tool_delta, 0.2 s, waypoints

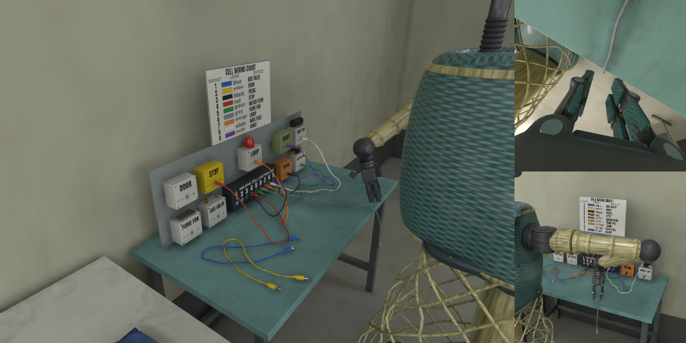R 503 705 1307, 28 95 -12, 38 1 92, 32. Base. Camera 775, -1 40 92, 100 3 0

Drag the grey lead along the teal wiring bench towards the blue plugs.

R504500516500500500487 B500500500
